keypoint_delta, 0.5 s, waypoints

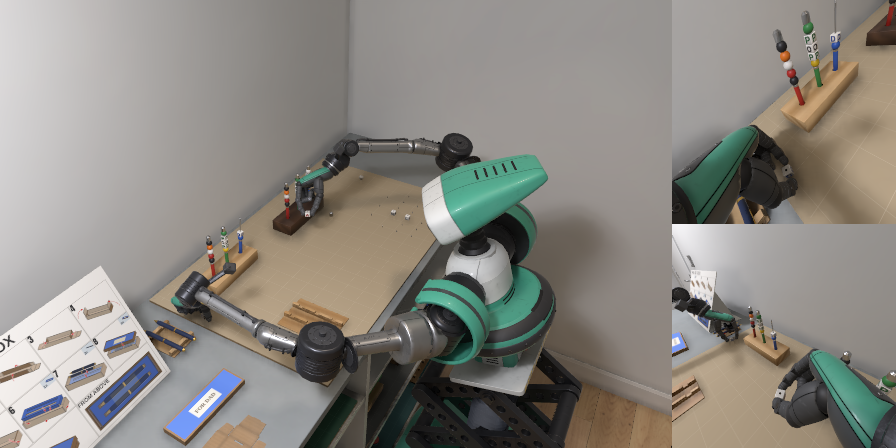R -74 955 1387, -5 77 -64, -100 1 9, 2, tips 16 35 124, 16 59 125, 6 44 64, -10 42 58, -22 41 52. L -332 1069 1085, 17 98 12, 61 -1 -79, 11, tips 16 -28 124, 15 -65 126, 7 -43 74, -10 -40 66, -21 -39 60. Base. Camera 1092, 0 58 81, 100 -1 0

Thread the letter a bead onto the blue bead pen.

R418461452454500507465500515t501507498i501494498m500501499r500501498l500500500 L499500500t500500500i500500500m500500500r500500499l500500500 B500500500
